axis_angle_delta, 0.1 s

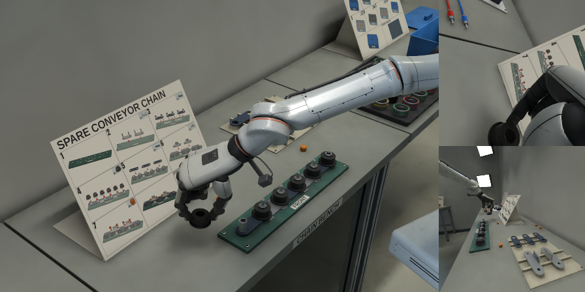R 359 664 91, 15 -6 -99, 49 87 3, 20, tips 21 38 176, 22 94 178, 9 64 89, -15 61 79, -31 59 72. Base. Camera -556 1233 968, 70 -47 -54, -54 -84 3

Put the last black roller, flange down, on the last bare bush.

position: -1.6 -4.5 1.1; rotation: -0.16 0.00 -0.99 6.6; gripper: 0.5; thumb: 0.3 2.3 -0.6; index: 0.3 -2.3 -0.7; middle: 0.0 -0.1 0.0; ring: 0.0 0.1 0.0; little: 0.1 0.0 0.0
